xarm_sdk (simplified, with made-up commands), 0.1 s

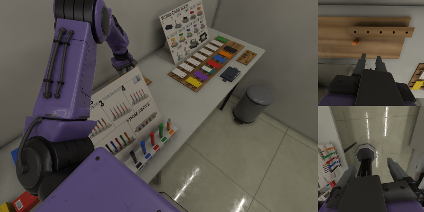R 380 -188 416, 0 0 -100, 0 -100 0, 94. L 497 544 104, -1 0 -100, 96 -29 -1, 32. Base. Head 36 54. Camera 109 43 672, 48 35 -81, 59 -81 0
right.set_servo_cartesian([379.5, -187.6, 416.5, -179.9, 0.0, 0.1])
right.set_gripper_position(850)
left.set_servo_cartesian([496.9, 543.7, 104.5, -179.5, 0.2, 73.1])
left.set_gripper_position(286)
base.move(0.0, 0.0, 0.0)
head.move(36.1, 54.0)

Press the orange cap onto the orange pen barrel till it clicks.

right.set_servo_cartesian([379.6, -187.9, 416.4, -179.9, -0.1, 0.1])
left.set_servo_cartesian([456.4, 574.7, 90.0, -180.2, 0.1, 81.3])
head.move(35.9, 53.9)
